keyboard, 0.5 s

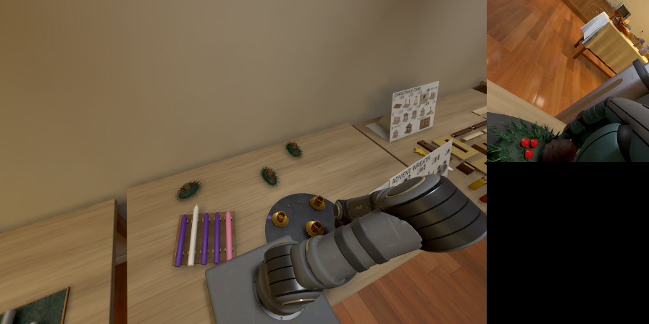R 332 707 165, 0 100 0, 3 0 -100, 18, tips 12 24 104, 17 56 105, 3 53 104. Base. Head -22 48. Camera 767, 0 74 67, 100 0 0

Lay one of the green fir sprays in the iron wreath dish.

> d1 r2 z7 thumb -3 -22 6 index 1 19 5 middle 0 7 2
